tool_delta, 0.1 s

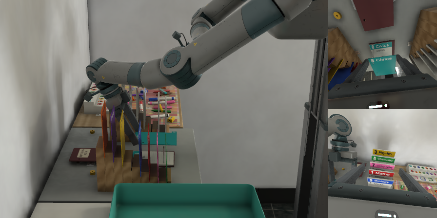R -84 517 1756, -88 47 0, 0 0 100, 128. L -89 664 1559, 47 88 -1, 3 0 100, 104. Base. Camera 760, 0 34 94, 100 -1 0

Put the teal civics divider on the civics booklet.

R500500507 L506500499501500500492 B500500500
